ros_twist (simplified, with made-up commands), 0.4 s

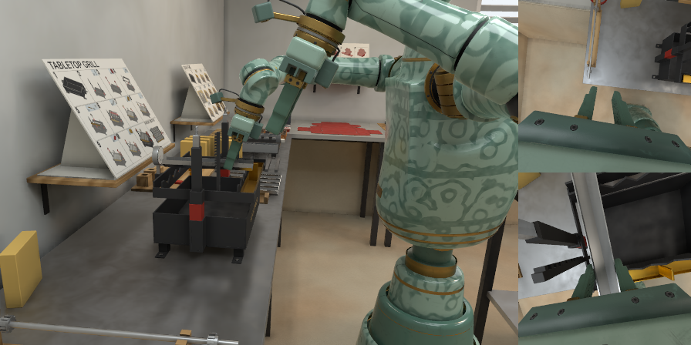R 525 74 235, 31 0 -95, 0 -100 1, 36. L 397 432 388, 39 2 -92, -10 -99 -7, 28. Base. Camera 365 1053 484, 9 -96 -27, -99 -10 3

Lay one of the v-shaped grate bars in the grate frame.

right_twist: {linear: {x: 0.001, y: 0.004, z: -0.003}, angular: {x: 0.00, y: 0.00, z: 0.00}}
right_gripper: {position: 0.000}
left_twist: {linear: {x: 0.000, y: 0.000, z: 0.000}, angular: {x: 0.00, y: 0.00, z: 0.00}}
left_gripper: {position: 0.028}
cmd_vel: {linear: {x: 0.000, y: 0.000}, angular: {z: 0.000}}
